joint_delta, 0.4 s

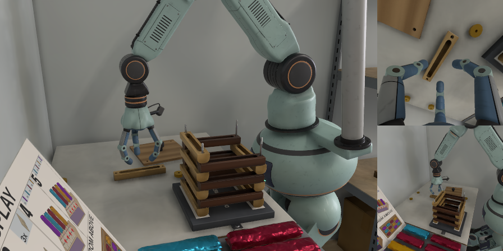R joints 0 24 111 0 36 -93, 433 0 69, -1 0 -100, -5 100 0, 56, tips 0 -36 146, 31 18 147, -31 18 146. Torso joints 248. Base. Camera 537 885 444, -26 -92 -31, -96 27 0

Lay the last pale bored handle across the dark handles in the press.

R500505502500492496501t500499500i500500500m500501500 B500500500
